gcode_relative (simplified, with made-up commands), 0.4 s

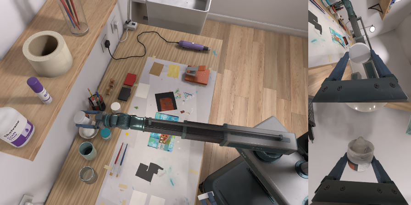R 815 -772 173, 77 -61 -17, 62 78 1, 66. L 486 -140 216, -26 -97 0, -25 7 97, 66. Camera 741 -158 1252, -25 -41 -88, -87 50 1

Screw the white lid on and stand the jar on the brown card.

T1 G91 G1 X0.0 Y0.1 Z0.0 A0.0 B0.0 C0.0 S56.2
T2 G91 G1 X0.0 Y0.0 Z0.0 A0.0 B0.0 C0.0 S55.6
